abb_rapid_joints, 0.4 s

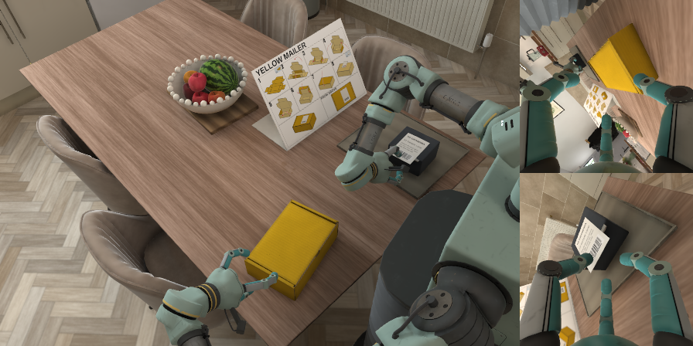R joints 89 24 -133 110 -150 137 138, 374 -334 88, -14 -84 -53, 9 52 -85, 46, tips 0 -31 147, 27 16 147, -27 15 147. L joints 49 59 -53 92 -80 88 76, 457 227 166, -8 -84 -54, 5 54 -84, 88, tips 0 52 146, 45 -25 146, -45 -26 146. Torso joints 360. Base. Camera 59 574 1127, 46 -47 -75, -78 -61 -9
T_ROB_R: MoveAbsJ [89.4,24.1,-132.8,109.6,-149.8,137.2,137.6], vmax, fine, tool0;
T_ROB_R: g_MoveTo 46.1;
T_ROB_R: Set_thumb [0.0,-31.0,146.7];
T_ROB_R: Set_index [27.0,15.6,146.9];
T_ROB_R: Set_middle [-26.8,15.4,146.8];
T_ROB_L: MoveAbsJ [49.2,59.2,-52.8,91.6,-80.2,88.0,76.3], vmax, fine, tool0;
T_ROB_L: g_MoveTo 88.0;
T_ROB_L: Set_thumb [0.0,52.2,146.2];
T_ROB_L: Set_index [45.1,-25.5,146.3];
T_ROB_L: Set_middle [-45.2,-25.8,146.1];
Set_torso [359.6];
Set_base [0.0,0.0,0.0];

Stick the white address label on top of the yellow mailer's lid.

T_ROB_R: MoveAbsJ [89.7,27.3,-134.5,110.3,-151.4,135.3,137.3], vmax, fine, tool0;
T_ROB_R: g_MoveTo 34.8;
T_ROB_R: Set_thumb [0.0,-26.0,146.7];
T_ROB_R: Set_index [22.1,12.6,146.9];
T_ROB_R: Set_middle [-21.8,12.4,146.8];
T_ROB_L: MoveAbsJ [49.2,59.2,-52.8,91.7,-80.2,88.0,76.4], vmax, fine, tool0;
T_ROB_L: g_MoveTo 88.5;
T_ROB_L: Set_thumb [0.0,52.3,146.2];
T_ROB_L: Set_index [45.3,-25.7,146.3];
T_ROB_L: Set_middle [-45.3,-25.6,146.0];
